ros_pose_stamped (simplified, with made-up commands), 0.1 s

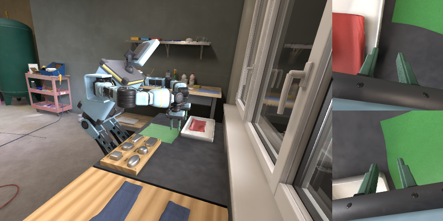R 595 -201 75, 6 0 -100, -100 4 -6, 37. L 601 24 74, 7 2 -100, -100 6 -7, 36. Base. Camera 785 -1138 488, -25 92 -30, 96 29 7
right_pose: {position: {x: 0.5949, y: -0.2006, z: 0.0750}, orientation: {x: -0.693, y: 0.721, z: -0.021, w: 0.020}}
right_gripper: {position: 0.0368}
left_pose: {position: {x: 0.6014, y: 0.0239, z: 0.0744}, orientation: {x: -0.687, y: 0.726, z: -0.019, w: 0.031}}
left_gripper: {position: 0.0364}
base: {forward: 0.0000, left: 0.0000, turn_left: 0.000}

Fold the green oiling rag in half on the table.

right_pose: {position: {x: 0.5891, y: -0.2457, z: 0.0700}, orientation: {x: -0.690, y: 0.724, z: -0.004, w: 0.003}}
left_pose: {position: {x: 0.5961, y: -0.0204, z: 0.0694}, orientation: {x: -0.687, y: 0.726, z: -0.005, w: 0.018}}
